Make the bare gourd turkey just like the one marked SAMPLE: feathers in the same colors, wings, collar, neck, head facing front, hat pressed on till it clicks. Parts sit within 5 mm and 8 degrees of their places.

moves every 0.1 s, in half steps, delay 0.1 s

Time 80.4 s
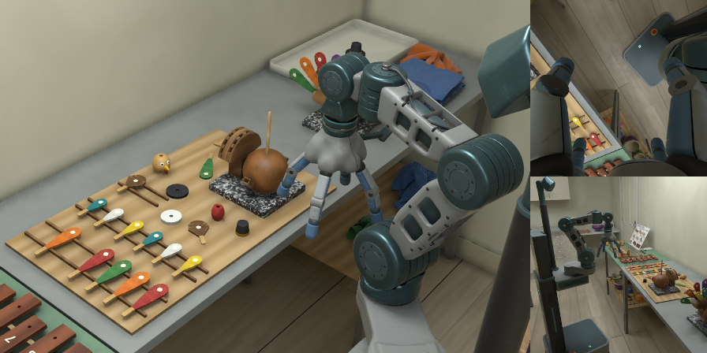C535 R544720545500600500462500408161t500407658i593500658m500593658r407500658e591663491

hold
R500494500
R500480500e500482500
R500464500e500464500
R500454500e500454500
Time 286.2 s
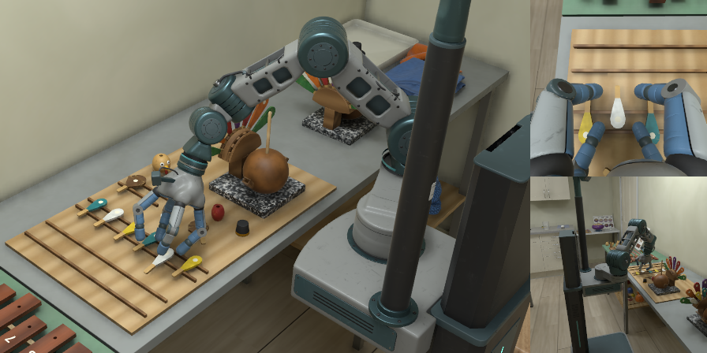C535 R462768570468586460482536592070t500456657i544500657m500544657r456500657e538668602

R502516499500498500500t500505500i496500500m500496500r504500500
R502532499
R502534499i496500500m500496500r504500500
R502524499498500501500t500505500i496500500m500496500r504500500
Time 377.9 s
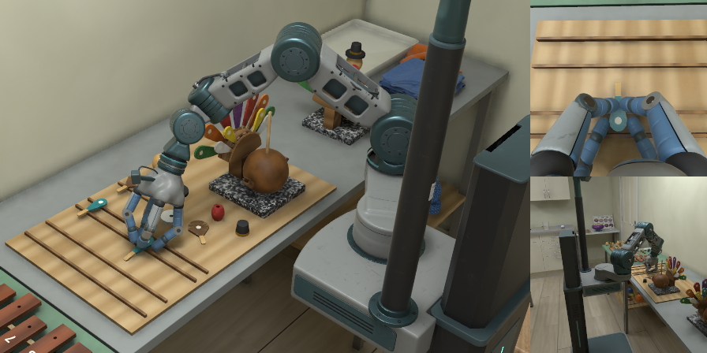C535 R451775580468585459483537591023t500489658i514500658m500531658r467500657e526674609

Rt500505500i495500500
Ri494500499
Rt500504499i493500499
Rt500505497i493500496m500495498r504500499
Rt500503498i493500498m500495500r504500500
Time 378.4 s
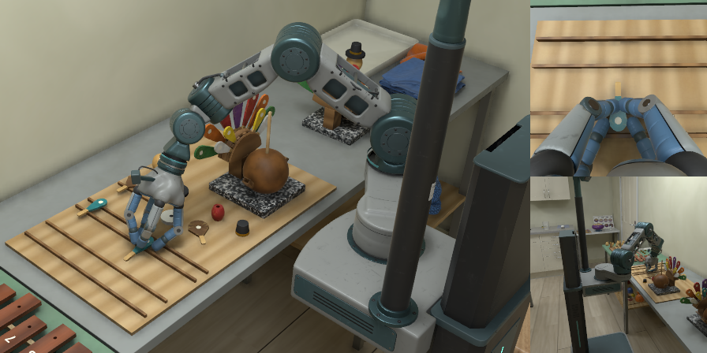C535 R451775580468585459483537591021t500491659i512500659m500531658r467500657e526674609

hold
Rt500505497i493500496m500498499r502500499
Ri492500495m500497498r503500498
hold
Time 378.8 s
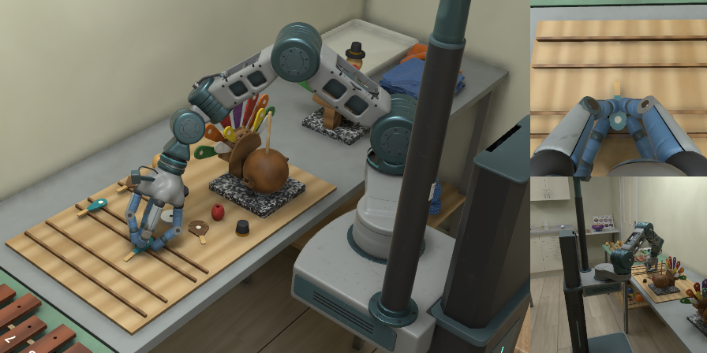C535 R451775580468585459483537591019t500491658i511500659m500529658r469500657e526674609

Ri493500496r503500499
Rt500504498
hold
hold
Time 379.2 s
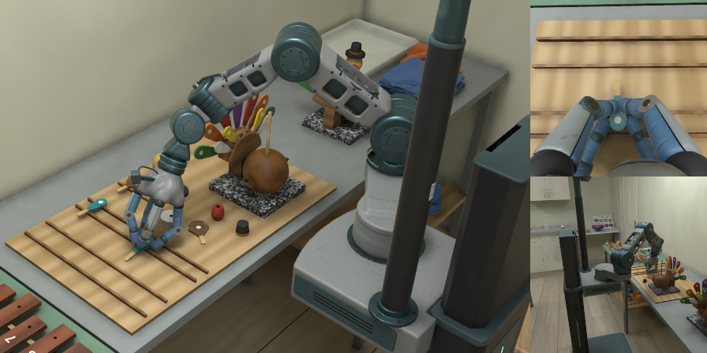C535 R451775580468585459483537591018t500492658i512500659m500528657r469500657e526674609

Rt500496499i504500500
Rt500495500
Ri504500500
Rt500496499i504500500
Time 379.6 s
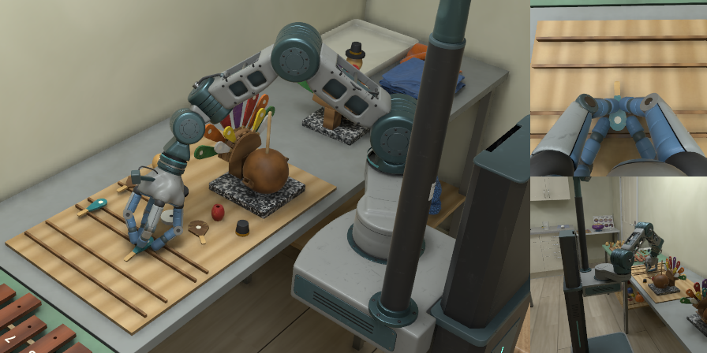C535 R451775580468585459483537591022t500487658i515500659m500528657r469500657e526674609

Rt500496499
Rt500496499i503500500
Rt500496499i503500500
Rt500496499
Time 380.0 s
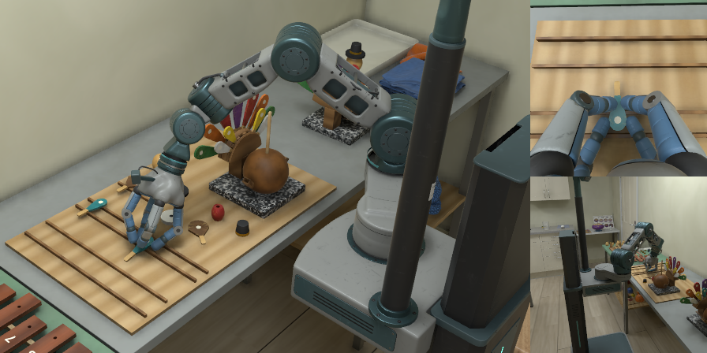C535 R451775580468585459483537591027t500483656i518500659m500528657r469500657e526674609

hold
hold
hold
R501480502502500499500
R503460503505496502500e525480493
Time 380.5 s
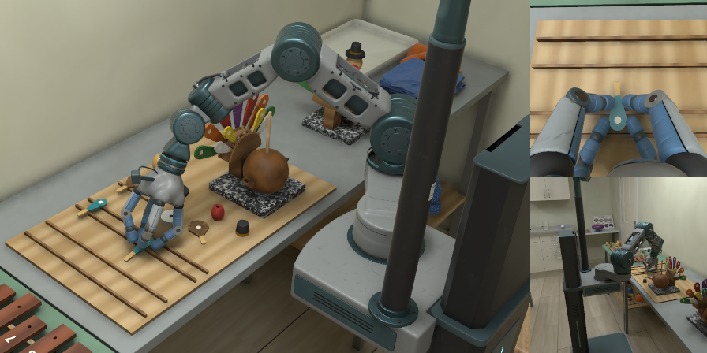C535 R451775580468585459483537591029t500480656i520500659m500528657r469500657e526674609

R515452512519486512500
R528456524533474520500
R540456534537470520500
R546454545539470520500
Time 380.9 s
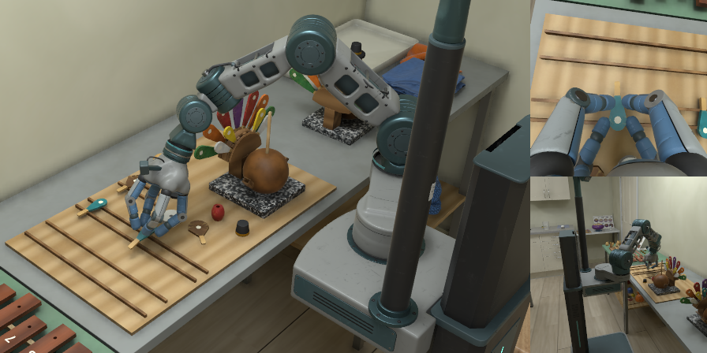C535 R455765584463588469468519593029t500480656i520500659m500528657r469500657e539665605

R551450554543468518500
R554444555544468516500
R557440556543468512500
R555436559544470510500
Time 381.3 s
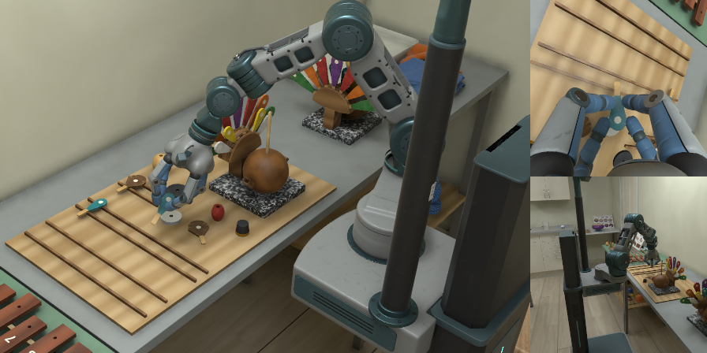C535 R465754595456589487447486584029t500480656i520500659m500528657r469500657e556655602

R555434559545470507500
R553432557545470507500
R551428558546470504500
R552428560548470502500
